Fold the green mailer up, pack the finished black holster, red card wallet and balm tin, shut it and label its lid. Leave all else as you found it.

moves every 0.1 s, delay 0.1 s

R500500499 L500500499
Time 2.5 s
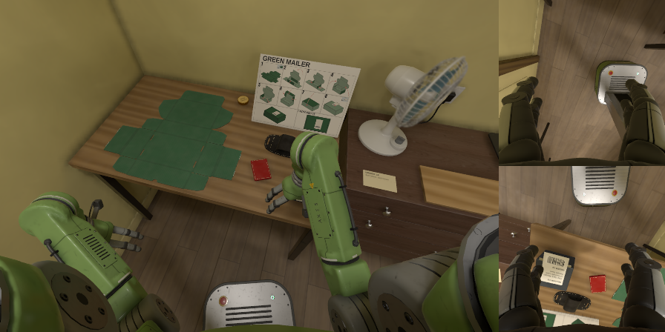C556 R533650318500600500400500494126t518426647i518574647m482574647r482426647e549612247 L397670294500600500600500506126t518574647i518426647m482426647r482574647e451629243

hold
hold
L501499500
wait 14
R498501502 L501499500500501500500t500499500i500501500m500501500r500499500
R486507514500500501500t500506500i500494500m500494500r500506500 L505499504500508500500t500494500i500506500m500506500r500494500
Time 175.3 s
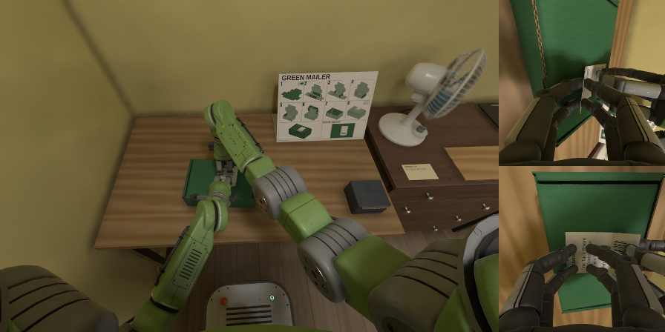C556 R479676366500599490496490401012t519485646i518514646m482514647r482486646e517606306 L478674347503569572502428569000t518509646i518496646m482493647r482505646e445630231

R501515497r500497501
Rt499497502r500495502
R502513494t499495503r500493503
Rt499494504r500492503
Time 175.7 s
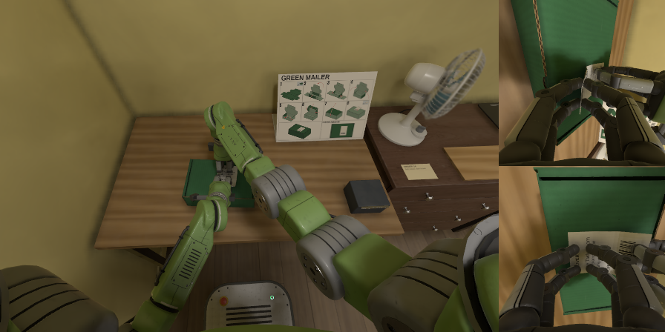C556 R478678368500600492496492400009t519489644i518514646m482514646r482490644e516607307 L478674347503569572502428569000t518508646i518495647m482493647r482505647e444630232

R502513495t499493504r500491503
Rt499492505r500490504
Rt499491505i500501500r500489504
Rt499490505r500489504 Lt500497499i500507497m500505498r500492496
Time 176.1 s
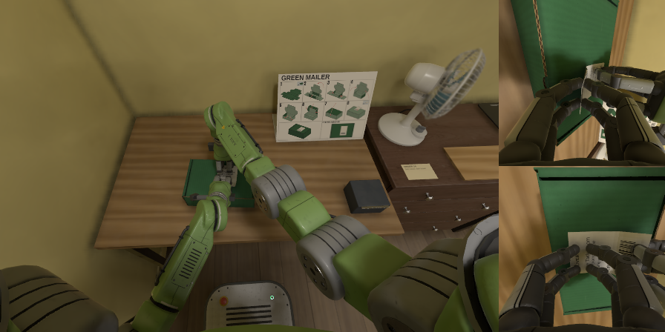C556 R479677368500600492496492400008t519490644i518514646m482514646r482490644e516607307 L478674347503569572502428569000t518508646i518495647m482493646r482505647e444630232

Rt499489505r500488505 Lt500499500i500502499m500502500r500497499
Rt499488505r500487505 Lt500501500i500499500m500499500r500501500
Rt499487506 Lt500501500i500499500r500501500
Rt499487506r500486505 Lt500502500i500498500m500498500r500502500
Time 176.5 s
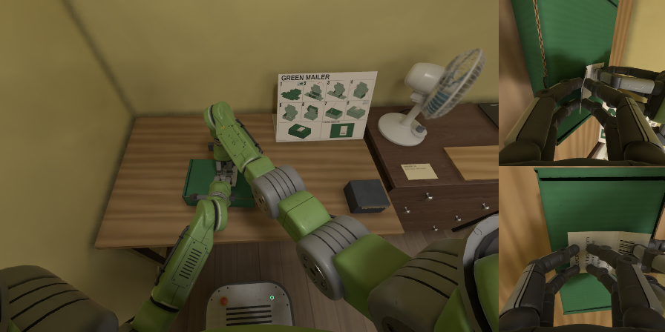C556 R479677368500600492495492400009t519489645i518515646m482514646r482489645e516607307 L478674347503569572502428569000t518509646i518494647m482493647r482506647e444630233

Rt499486506r500486505 Lt500503500i500498500m500497500r500502500
Rr500486505 Lt500506500i500493500m500492500r500507500
Rt499485505r500486504 Lt500507500i500490500m500489500r500510500
Rr500485504 Lt500504501m500489500
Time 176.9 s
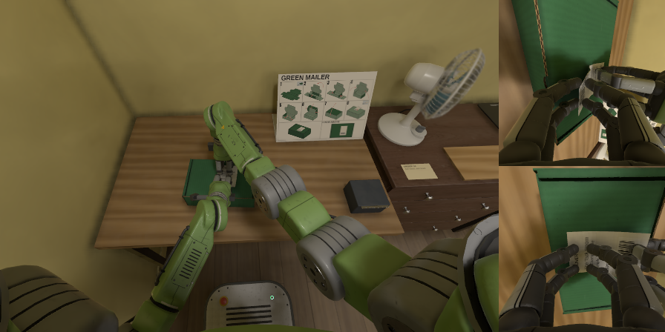C556 R478677368500600492495492400010t519488646i518515646m482514646r482488646e516607307 L478674347503569572503428569005t518513646i518491647m482490647r482509647e444630233

Lt500502500m500491499
Rt499484504
Rt499483505r500484505
hold
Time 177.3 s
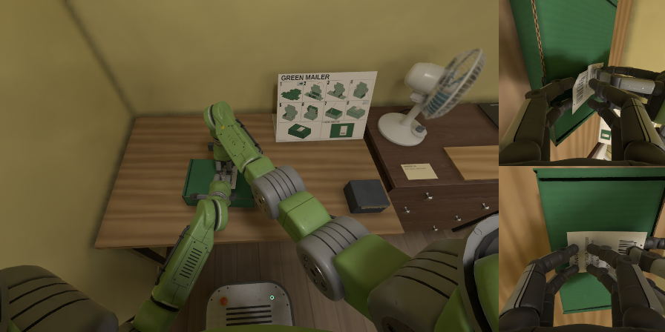C556 R478677368500600492495492400010t519488646i518515646m482514646r482487646e516607307 L478674348503569572502428569018t518517646i518483647m482480646r482517647e444630233

Rt499483505r500484505 Lm500498500
Lm500499500
Rt499482505r500483505 L499500500
L499499500m500501500
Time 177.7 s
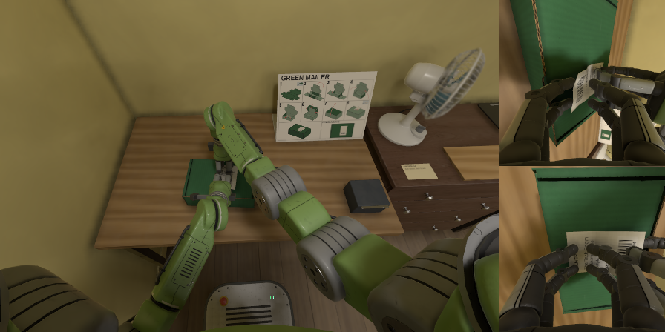C556 R478677368499600492495492400011t519488646i518515646m482514646r482487646e516607307 L478674348503569572502428569018t518517646i518483647m482479646r482518647e444630233

hold
L500499500m500501500
Rr500483505 L500499499m500501500
L499500497m500501500
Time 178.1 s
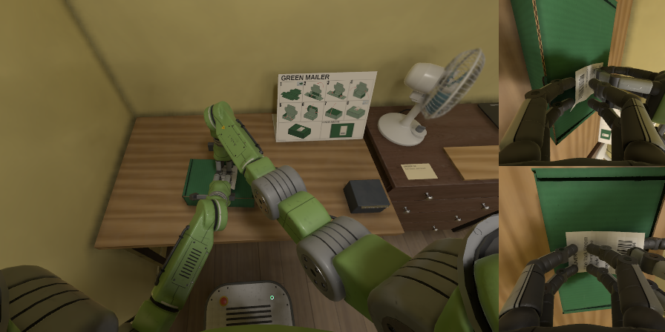C556 R478677368499600492495492400012t519487646i518515646m482514646r482486646e516607307 L478673348503569572502428569018t518517646i518483647m482481646r482518647e444630233

R502516497 L499500497
Rt499486504 L500500498m500501500
Rt499487504 L500501498
Rt499488504 L499501497
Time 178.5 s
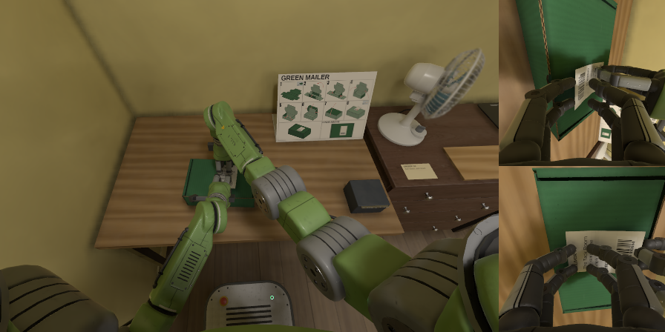C556 R478677368500600492495492400015t518484646i518515646m482514646r482485647e516607307 L478673346503569572503428569018t518517646i518483647m482482646r482518647e444630232

Rt499489504 L499500495
L498499492
Rt499490503r500485504 L490497486
L480495480
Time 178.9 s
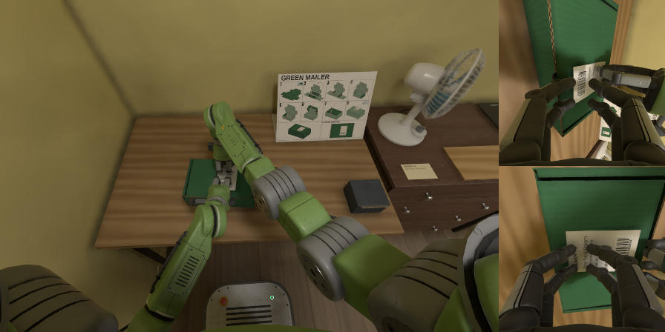C556 R478677368500600492495492400015t518484646i518515646m482514646r482485647e516607307 L478672343503569572503428569018t518517646i518483647m482482646r482518647e442629229

Rt499491503 L471493475e493496464
Rt500495503i500499500m500499500r500492503e501501501 L468492474e497498461
Rt500502500i500494498m500494498r500504499 L478495483
Rt500505499i500492497m500492497r500508498
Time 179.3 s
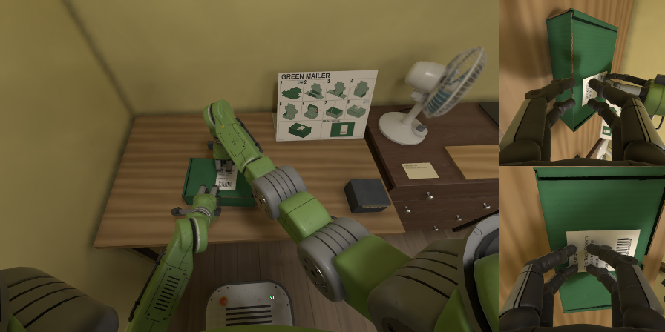C556 R478675368500600493495493400014t518485646i518515646m482514646r482486646e516606307 L467667332503569572503428569018t518517646i518483647m482482646r482518647e439625215

Rr500508497
Rm500497499r500504499 L501500502
R503511491t500499501i500500501m500501500r500500501
R502498485t500497502i500502501m500502501r500498501
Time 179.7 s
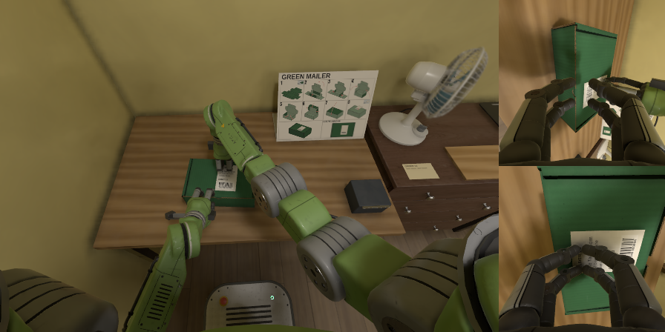C556 R479676368500600492496492400000t518491643i518508644m482508644r482493644e516605306 L465667330503569572502428569018t518517646i518483647m482482646r482518647e440625211

R502487481i500503501m500502501r500497501
R501487479t500497502i500503501m500503501r500497501
R501498478t500497502i500505502m500505502r500494502
R501512483m500505502
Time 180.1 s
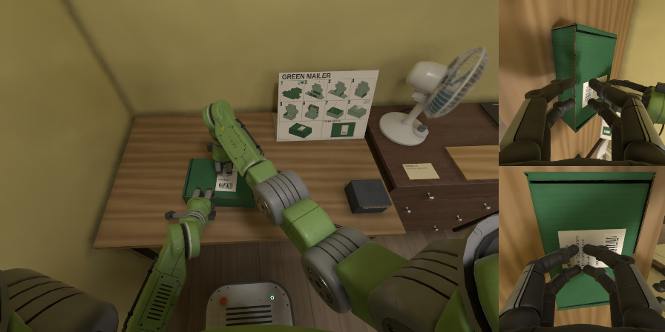C556 R479673362500600491495491401006t518488645i518510645m482510645r482491645e518607301 L465667329503569572502428569018t518517646i518483647m482482646r482518647e440625211

R501518492
R501513497
R501508495t500497501i500501500
R501497491t500496502r500496502
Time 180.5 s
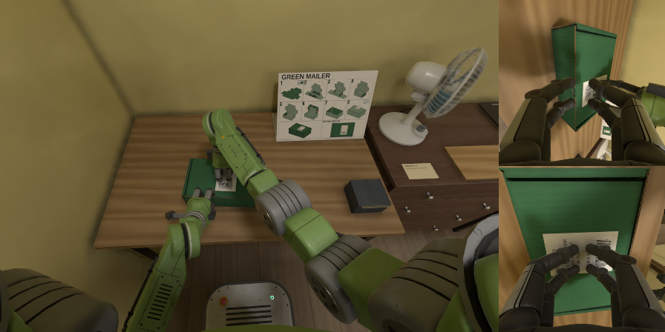C556 R478676359500600491496491400009t518489645i518514647m482514647r482488645e519610299 L465667330503569572503428569018t518517646i518483647m482482646r482518647e439625212

R501488485t500496502
R500489479
R500499475t500501500r500500499
R501512481t500501500r500501500
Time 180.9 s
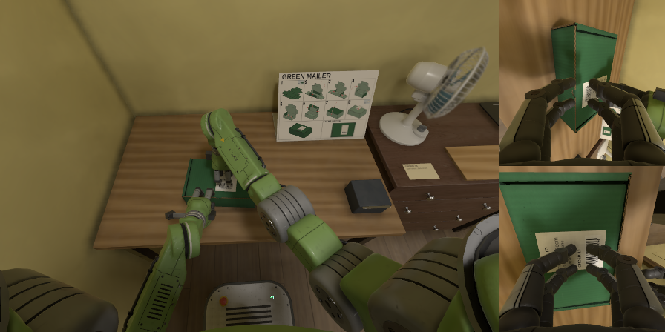C556 R479673353500600490496490401014t518485647i518514646m482514647r482485647e521611294 L465667329503570572502428569018t518517646i518483647m482482646r482518647e440625211

R501517491r500501500
R501513498
hold
Rt500497501r500498501
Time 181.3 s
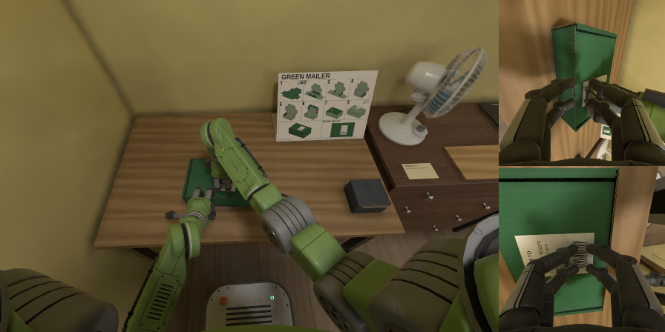C556 R478676350499600491496491400010t519488646i518514647m482514647r482487646e521615291 L465667330503569572503428569018t518517646i518483647m482482646r482518647e439625212

Rt500496502r500497501
Rt500495502r500496502
Rt500494503r500495502
R501506496t500491503i500503500m500503500r500492502 Lt500503500i500497499m500498500r500503499
R502492496t500483503i500509500m500509500r500485502 Lt500509500i500491499m500492500r500508499
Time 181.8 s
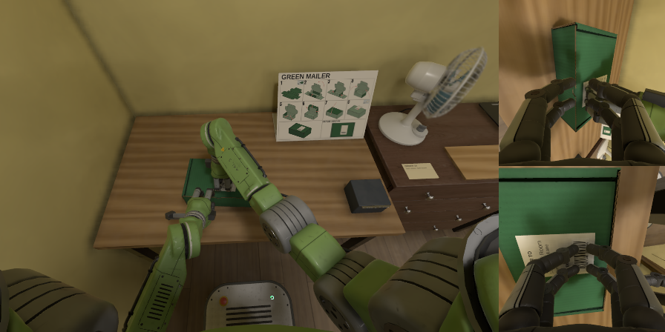C556 R478676350500600491495491400010t519488645i518514647m482514647r482488645e521615291 L465667330503569572502428569018t518517646i518483647m482482646r482518647e440625212

R505475496t499477502i500513500m500513500r500478501 L498499499t500510500i500489500m500490500r500510500
R516465496t500484500r500485500 L495495495i500492500e501502494
R528466492t500497499r500495500 L493491491e502503490
R536470489t500504499r500502500 L491489488e504502487
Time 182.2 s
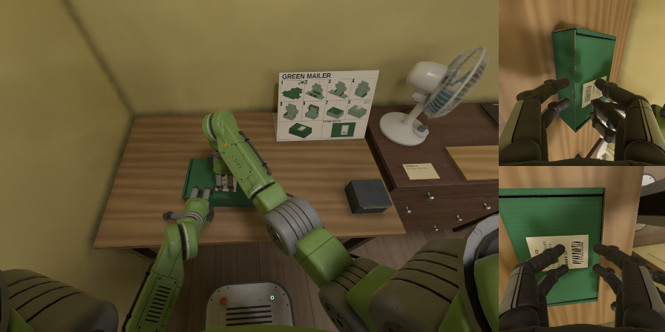C556 R483666347500600490496490401044t518466647i518526647m482526647r482468647e524612289 L464666328503570572502428569038t518527646i518473647m482473646r482527647e440625209

R540471488 L489487487e506500486
R542473488t500503500 L488488487e508500485
R539474490 L489489489e508499487
R525484494 L493493494
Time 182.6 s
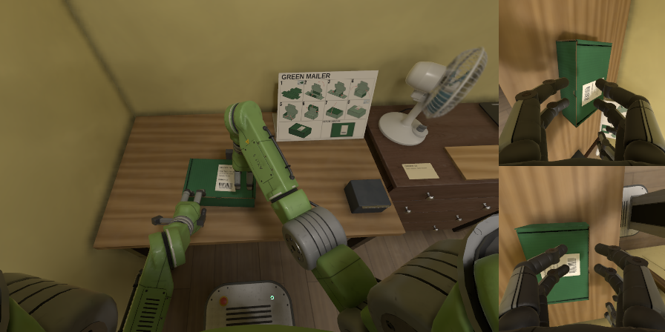C556 R499655343499600491496491401040t518472647i518528647m482528647r482471647e532608282 L458661324503569572502428569039t518528646i518472646m482472646r482528647e442626204

R510494497
hold
L500500500
hold
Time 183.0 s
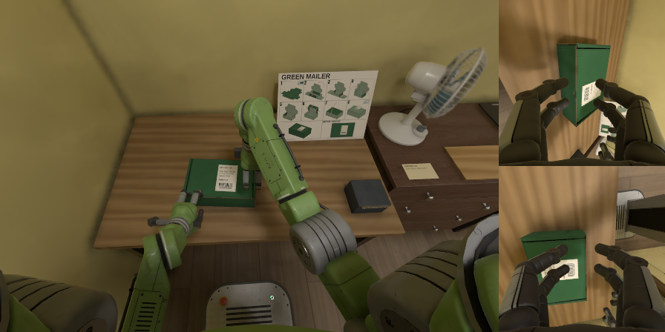C556 R503652342499599490496490401039t518472647i518528647m482528647r482471647e535606279 L457660323503569572502428569039t518528646i518472646m482472646r482528647e444625202

hold
hold
hold
hold
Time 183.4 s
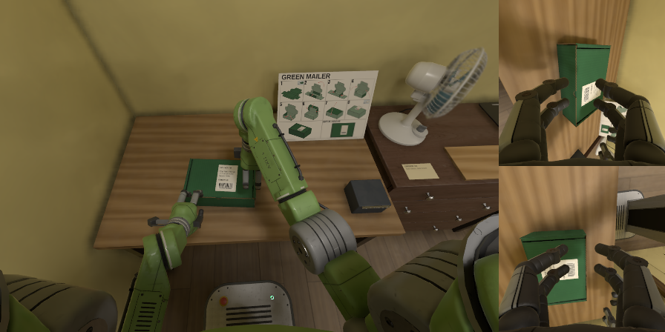C556 R503652342500599490496490401039t518472647i518528647m482528647r482471647e535606280 L457660323503569572502428569039t518528646i518472646m482472646r482528647e444625202

L500500499
hold
hold
hold
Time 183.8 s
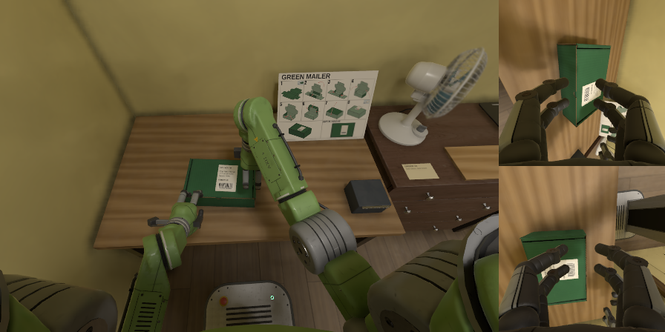C556 R503652342500599490496490401039t518472647i518528647m482528647r482471647e535606280 L457660323503569572502428569039t518528646i518472646m482472646r482528647e444625202

hold
hold
hold
hold
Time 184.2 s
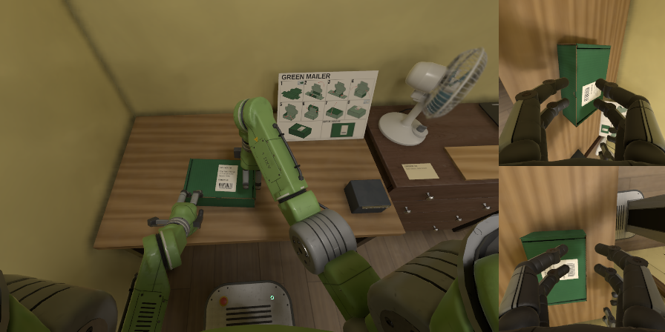C556 R503652342500599490496490401039t518472647i518528647m482528647r482471647e535606280 L457660323503569572502428569039t518528646i518472646m482472646r482528647e444625202

done
